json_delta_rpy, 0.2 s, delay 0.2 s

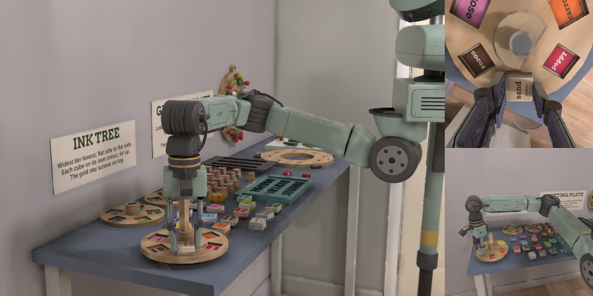R 669 281 55, 0 0 -100, -97 -24 0, 33. Camera 445 1316 450, 14 -97 -19, -99 -14 0

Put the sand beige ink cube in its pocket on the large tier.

{"arm": {"position": {"x": 0.0, "y": 0.0, "z": -0.5}, "grip": 0.15}}
